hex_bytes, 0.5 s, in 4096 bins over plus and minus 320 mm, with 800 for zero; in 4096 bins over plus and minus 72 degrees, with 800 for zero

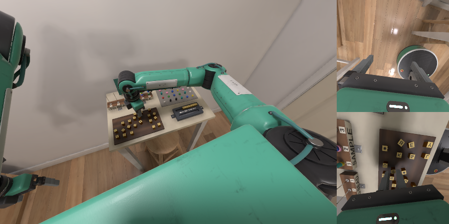R -163 499 366, 0 100 0, 61 0 -79, 20. L -502 528 15, 0 100 0, 91 0 41, 110. Base. Head -24 53. Camera 561, 0 80 60, 100 0 0

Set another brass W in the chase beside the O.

800809847800800800D1D800800800800800800000800800800800800
